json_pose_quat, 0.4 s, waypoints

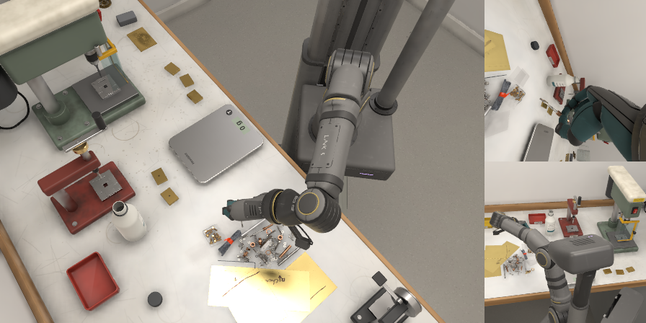R 431 -246 167, -52 -23 -82, 31 -95 8, 0, tips 15 33 90, 16 45 92, 6 38 53. Camera 746 -218 953, -47 -4 -88, -12 99 2
{"arm": {"position": [0.431, -0.246, 0.167], "rotation": [0.082, 0.945, 0.137, -0.286], "gripper": 0.000, "thumb": [0.015, 0.033, 0.090], "index": [0.016, 0.045, 0.092], "middle": [0.006, 0.038, 0.053]}}

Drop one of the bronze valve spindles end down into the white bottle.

{"arm": {"position": [0.446, -0.361, 0.211], "rotation": [0.180, 0.837, 0.259, -0.448], "thumb": [0.016, 0.039, 0.087], "index": [0.017, 0.039, 0.089]}}
